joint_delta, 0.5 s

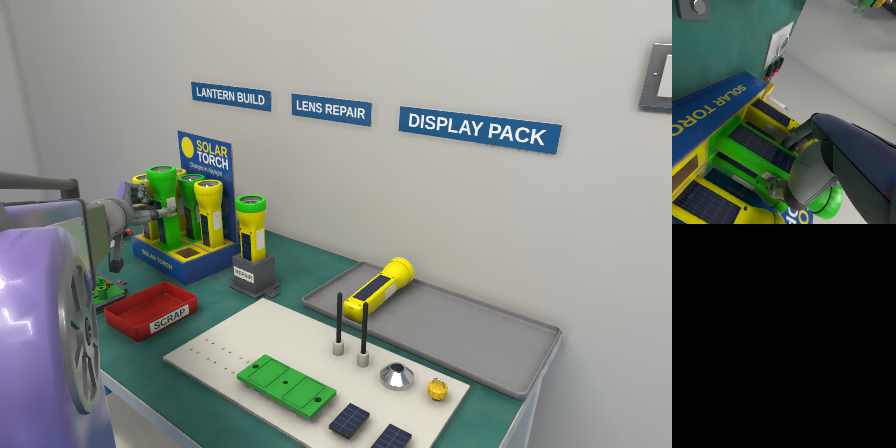R joints -62 73 218 -112 -25 32, 558 706 138, 99 2 -15, -2 100 1, 35, tips 15 21 122, 24 70 123, 7 71 122, -8 29 64, -17 31 56. Torso joints 689. Base. Camera 83 -202 490, 70 61 -37, 67 -75 2

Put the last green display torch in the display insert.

R500475510454490552485t503529490i498482495m499486495r500500499l501500502 B500500500
